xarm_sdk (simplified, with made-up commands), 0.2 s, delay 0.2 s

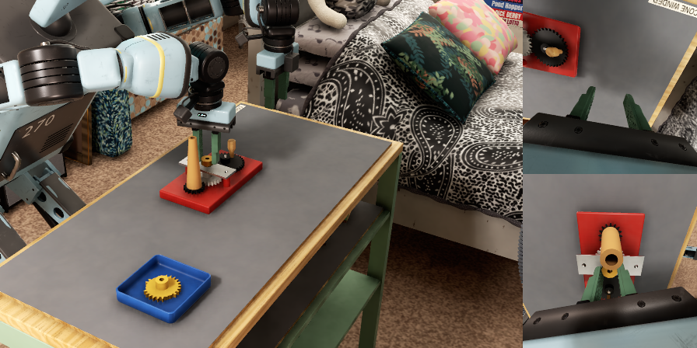R 519 24 885, 0 0 -100, -97 -24 0, 25. L 561 248 942, -1 0 -100, 1 100 0, 51. Base. Camera 1229 -1043 1592, -41 76 -50, 87 49 2
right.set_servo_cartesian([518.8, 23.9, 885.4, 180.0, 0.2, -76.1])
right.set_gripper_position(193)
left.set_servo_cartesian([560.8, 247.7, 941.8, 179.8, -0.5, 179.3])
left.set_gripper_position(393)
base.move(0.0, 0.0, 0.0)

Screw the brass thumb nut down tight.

right.set_servo_cartesian([518.7, 23.8, 884.7, 180.0, 0.2, -73.7])
right.set_gripper_position(278)
left.set_servo_cartesian([561.1, 247.8, 941.5, 179.9, -0.5, 179.3])
base.move(0.1, 0.0, 0.0)
